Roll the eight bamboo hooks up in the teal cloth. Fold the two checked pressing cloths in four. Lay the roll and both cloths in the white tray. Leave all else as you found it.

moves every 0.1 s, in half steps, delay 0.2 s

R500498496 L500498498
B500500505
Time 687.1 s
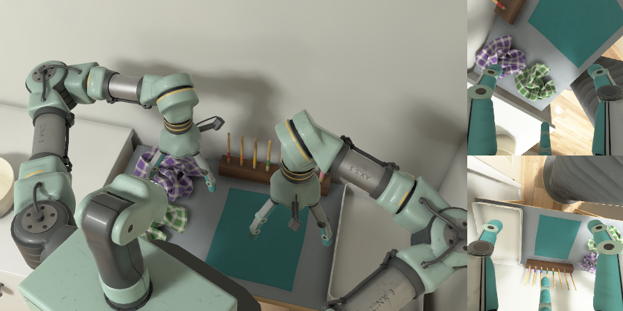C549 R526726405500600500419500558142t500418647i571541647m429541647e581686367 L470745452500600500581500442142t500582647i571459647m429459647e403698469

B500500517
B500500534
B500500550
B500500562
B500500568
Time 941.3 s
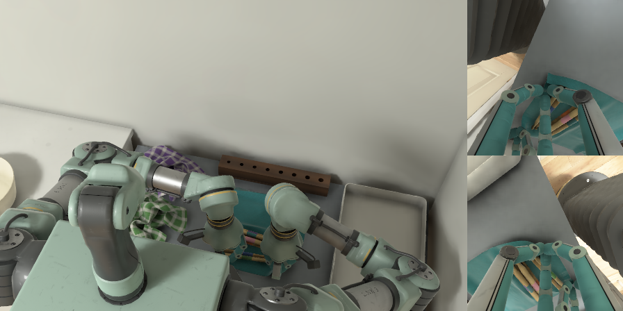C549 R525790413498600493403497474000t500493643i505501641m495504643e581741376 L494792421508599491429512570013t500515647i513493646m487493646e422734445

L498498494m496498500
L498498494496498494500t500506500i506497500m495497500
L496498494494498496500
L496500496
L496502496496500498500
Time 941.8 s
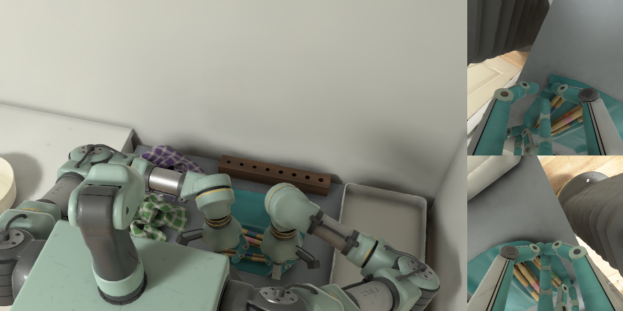C549 R525790413498600493403497474000t500493643i505501641m495504643e581741376 L494792420512599488429517569028t500522646i519489646m481489646e419736444

L498504498
L498506498500500498500
L498506498
L498506498
L496504498
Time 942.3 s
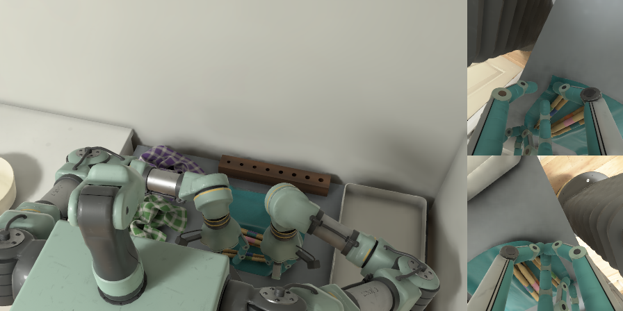C549 R525790413498600493403497474000t500493643i505501641m495504643e581741376 L494793420513598486429519568030t500523646i520489646m480489647e418737444

L494504498
L492502498
L490500500
L486500501
L484500501
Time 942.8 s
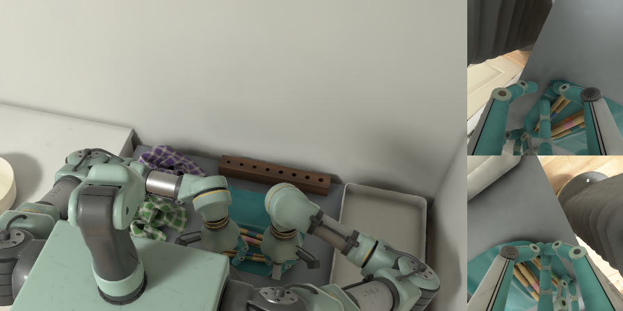C549 R525790413498600493403497474000t500493643i505501641m495504643e581741376 L494794420513598486429519568030t500523646i520489646m480489647e418738443

L482500501
L482500501
L480500503
L482498503t500501501
L484498501
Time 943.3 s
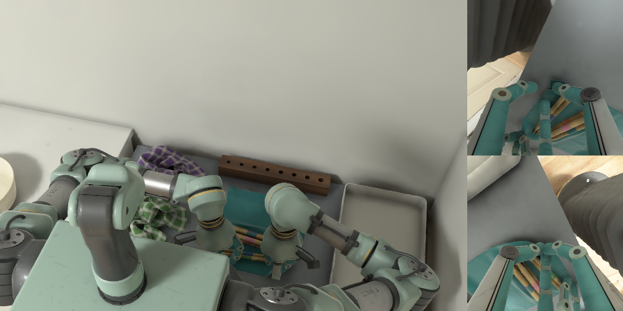C549 R525790413498600493403497474000t500493643i505501641m495504643e581741376 L490794420513598486429519568029t500522646i520489646m480489647e415738444

L488498501t500502501
L492498500502504500500t500503501
L494496496504512502500
L496492492508522502500
L499488488510528502500
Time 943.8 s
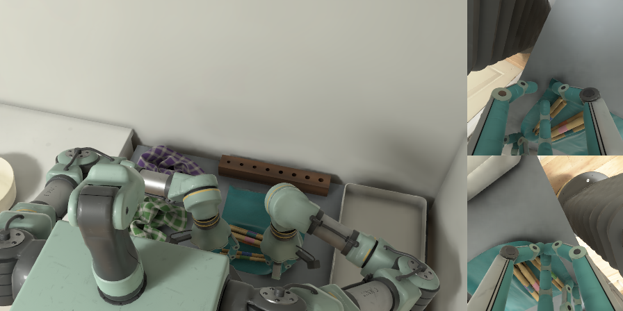C549 R525790413498600493403497474000t500493643i505501641m495504642e581741376 L488794421512598487432517571030t500523647i520489646m480489647e413737444

L501486488512530503500
L501486488512530503500t500499500
L500490490510532502500m499500500
L500492494508536502500
L502494496506540500500t500501499i501499500m499499500
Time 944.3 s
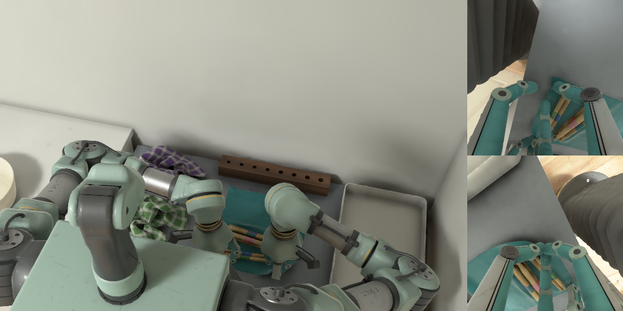C549 R525790413498600493403497474000t500493643i505501641m495504643e581741376 L489792419508599493448510585030t500523647i520489646m480489647e417732446

L502496498506544500500
L502496498506544500500t500501500m499499500
L502498496506546500500
L502496496506546500500t500501500i501499500m499500500
L502498496506546500500t500501500m499500500
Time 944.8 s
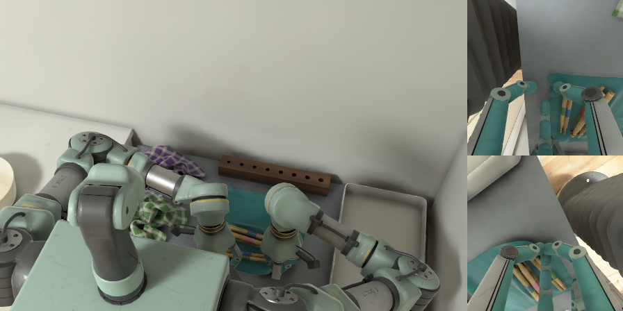C549 R525790413498600493403497474000t500493643i505501641m495504643e581741376 L489792418505600495477506597033t500524647i521488646m479488647e421727447

L502496498506546500500
L502498498506544500500t500501500m499499500
L502498498506544500500i501500500m499499500
L502498498506544500500t500501500
L500498496506540500500
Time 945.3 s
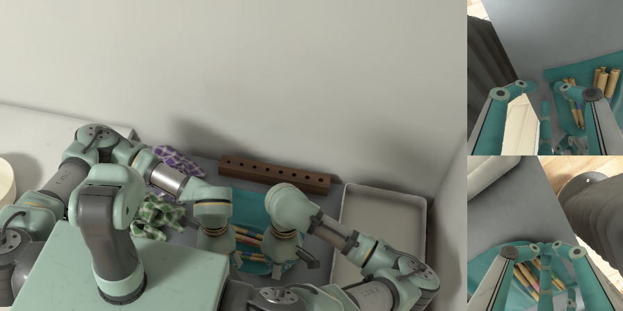C549 R525790413498600493403497474000t500493643i505501641m495504643e581741376 L490792418504600498509502600036t500526647i522487646m478487647e425723448

L500496498
hold
hold
L498498498
hold
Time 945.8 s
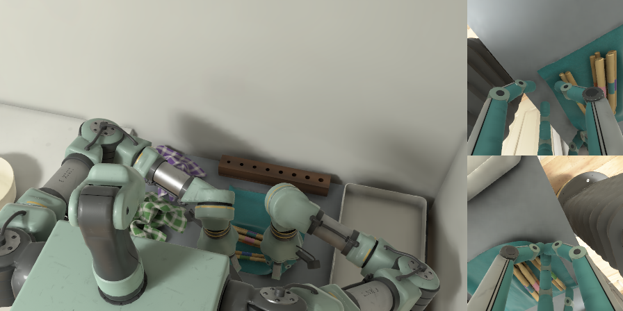C549 R525790413498600493403497474000t500493643i505501641m495504642e581741376 L491792418503600499523500597036t500526647i523487646m477487647e427720449

hold
L498500498498500500500
L498504498
L498506500496500500500
L498506500
L498504500496500500500
L498504500
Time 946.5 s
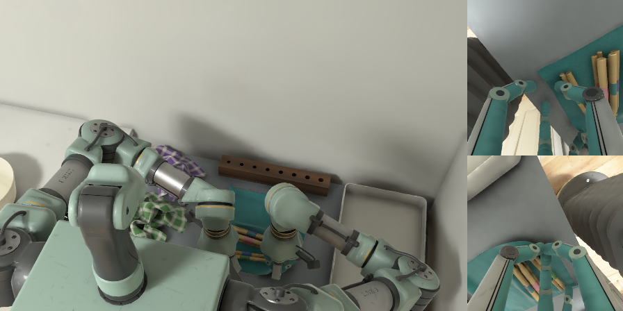C549 R525790413498600493403497474000t500493643i505501641m495504642e581741376 L491793418503600498523502597036t500526647i523487646m477487647e426721448

L498502502498500500500
L498500504
L500498506
L500498508
L499498512
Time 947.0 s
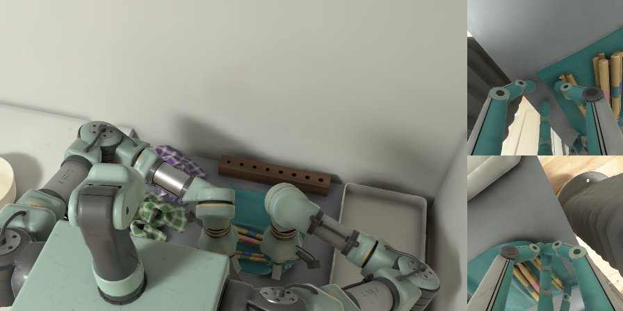C549 R525790413498600493403497474000t500493643i505501641m495504642e581741376 L491794419503600496523503597036t500526647i523487646m477487647e426722448

L499498514
L501498516500500500500
L501498516
L501498516
L501498514
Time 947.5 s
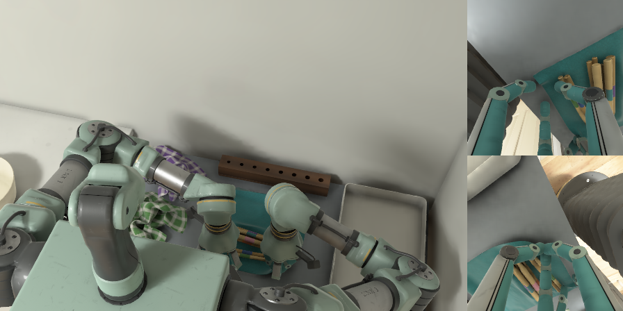C549 R525790413498600493403497474000t500493643i505501641m495505642e581741376 L491794422503600496524503597036t500526646i523487646m477487647e425721448

L501498512t500501500
L501498512
L500498508
L498498506
L498500502t500501501
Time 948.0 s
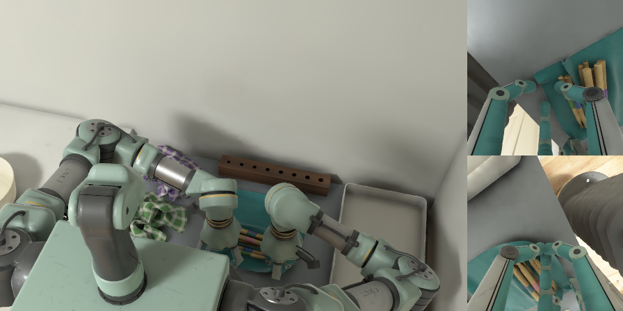C549 R525790413498600493403497474000t500493643i504501641m495504643e581741376 L492794425503600496524503597036t500526646i523487646m477487647e425721449

L498500500504500498500
L498502498
L498504498506500498500
hold
hold
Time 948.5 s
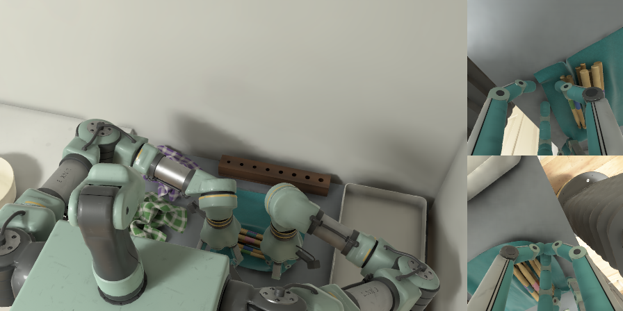C549 R525790413498600493403497474000t500493643i504501641m495504643e581741376 L492794425503600498523501597037t500527647i523487646m477487647e425721449

hold
Lt500500499
hold
hold
hold
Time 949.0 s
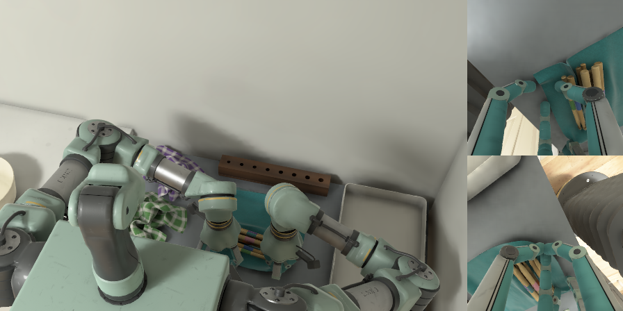C549 R525790413498600493403497474000t500493643i504501641m495504643e581741376 L492795425503600499523500597037t500527646i523487646m477487647e425721449

hold
L496492496500496500500i501499500m499500500
L494488496500492502500
L492486496500488502500
L492486496500486502500t500501500m499499500
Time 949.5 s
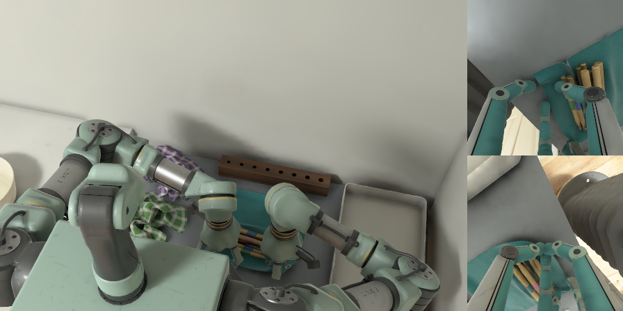C549 R525790413498600493403497474000t500493643i504501641m495504643e581741376 L492794425503600499522500598038t500527646i523487646m477487647e425721449

L492488498500484502500i501500500
L492490500502484502500t500501500i501499500m499499500
L492494504502482502500
L492496506500478502500t500502500i501499500m499499500
L491498512500476502500
